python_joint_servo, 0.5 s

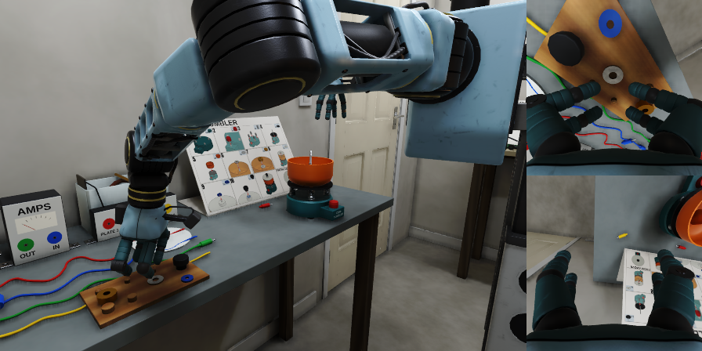R joints 108 63 -92 102 -79 103 130, 459 -296 273, 0 0 -100, 0 100 0, 112, tips 19 -66 131, 19 66 131, -19 66 131, -19 -66 131. L joints 93 80 -116 98 -101 62 152, 444 462 25, 12 9 -99, -65 76 -1, 30, tips 19 23 109, 19 -23 109, -19 -23 109, -19 23 109. Torso joints 688. Base. Camera -31 717 321, 60 -77 -23, -79 -62 -1
right.servo_j([1.891, 1.095, -1.599, 1.780, -1.371, 1.790, 2.277])
right.gripper.move(0.112)
right.move_thumb(0.019, -0.066, 0.131)
right.move_index(0.019, 0.066, 0.131)
right.move_middle(-0.019, 0.066, 0.131)
right.move_ring(-0.019, -0.066, 0.131)
left.servo_j([1.615, 1.399, -2.028, 1.709, -1.766, 1.076, 2.655])
left.gripper.move(0.030)
left.move_thumb(0.019, 0.023, 0.109)
left.move_index(0.019, -0.023, 0.109)
left.move_middle(-0.019, -0.023, 0.109)
left.move_ring(-0.019, 0.023, 0.109)
torso.move(0.688)
base.move(0.000, 0.000, 0.000)

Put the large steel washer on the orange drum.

left.servo_j([1.605, 1.388, -2.032, 1.706, -1.770, 1.064, 2.666])
left.gripper.move(0.031)
left.move_thumb(0.019, 0.024, 0.109)
